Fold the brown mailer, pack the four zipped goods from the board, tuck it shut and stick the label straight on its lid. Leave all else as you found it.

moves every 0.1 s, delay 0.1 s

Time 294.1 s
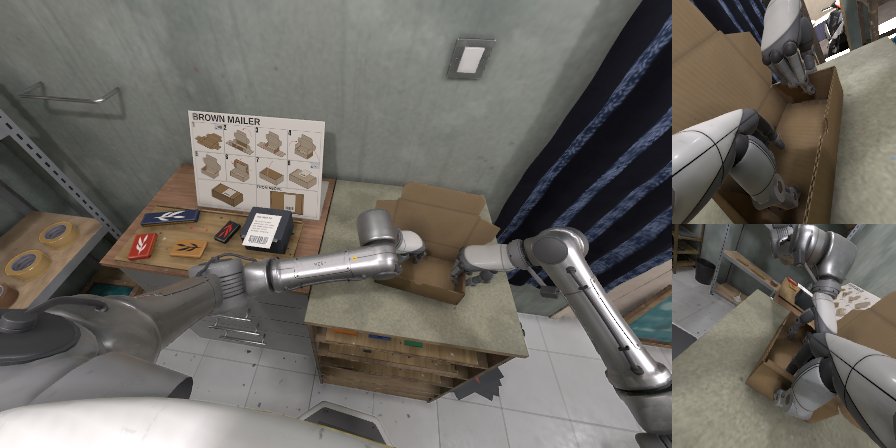C550 R581657334493600503406492533000t517541631i518560634m507549568r489546560e621620243 L548662349500600501410501457040t512487633i516409635m507453580r489457571e442624315 E515550

Rt500507499
Rt500507499
Rt500507499
R500516500t500507499 Lt499505500
R500518500t500507499
Rt500506499
Rt500506499
Rt500507499
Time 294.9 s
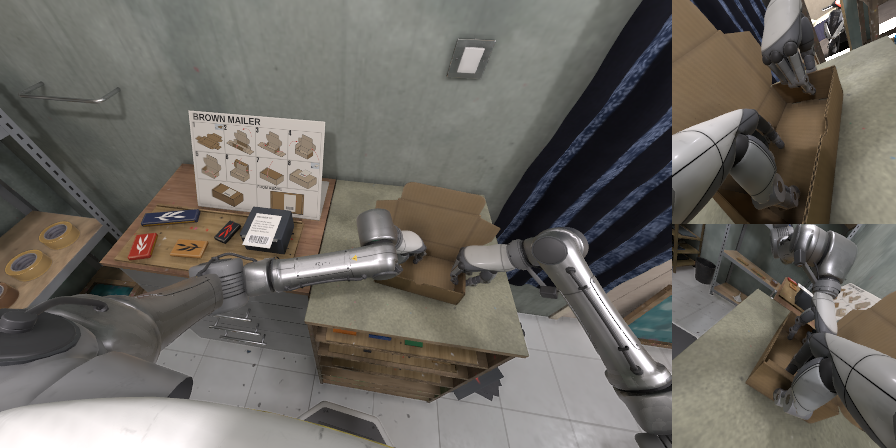C550 R581657334493600504406492533000t517541632i518560634m507549567r489546560e621620243 L548662349500600501410501457040t512487633i516409635m507453580r489457571e442624316 E515550

Rt500507499
R500518499t500507499
R500519499t500507499 Li501496501
R500520500t500507499
Rt500507499
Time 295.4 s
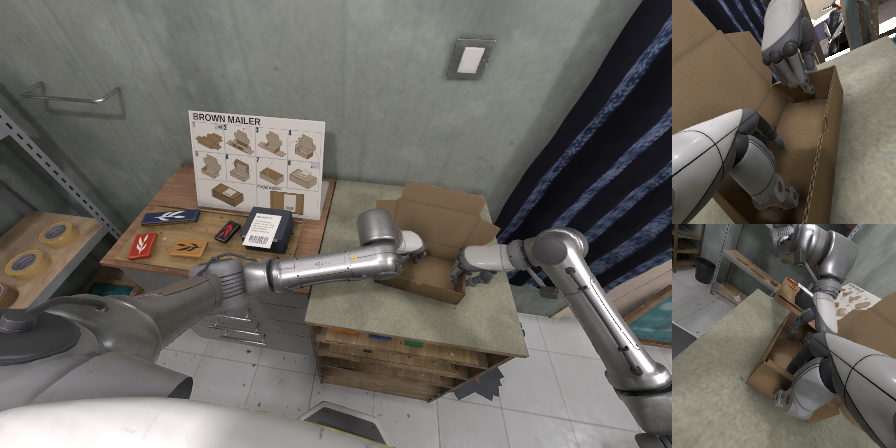C550 R581657334493600504406492533000t517540632i518560634m507549567r489546560e621620243 L548662349500600501410501457041t512488633i516409635m507453580r489457571e442624315 E515550

R500520499 Li502496501
Rt500507499
Rt500507499
Rt500507499 Lt500503500
R500521499t500507499 Lt500502500
